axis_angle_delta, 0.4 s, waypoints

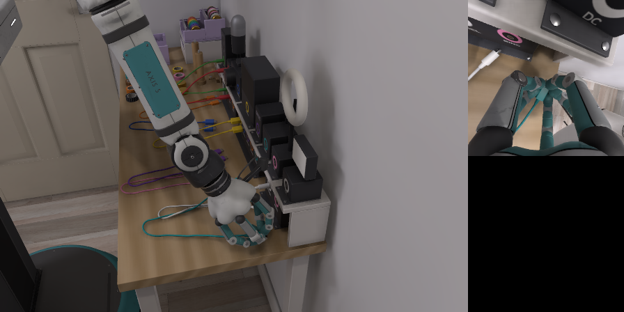R 637 -333 37, 51 -17 -85, -54 -83 -16, 15, tips 0 -15 143, 11 -4 141, 8 11 142, -7 17 144, -15 -10 144. Base. Camera 469 -896 682, 16 78 -60, 97 -22 -2

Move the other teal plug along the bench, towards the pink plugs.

position: -1.2 2.5 3.4; rotation: 0.00 0.01 1.00 4.4; gripper: 0.0; thumb: 0.0 0.0 0.0; index: 0.0 0.1 -0.1; middle: -0.1 -0.1 -0.1; ring: 0.0 -0.7 -0.3; little: 0.4 0.6 -0.3
base: 0.0 0.0 0.0
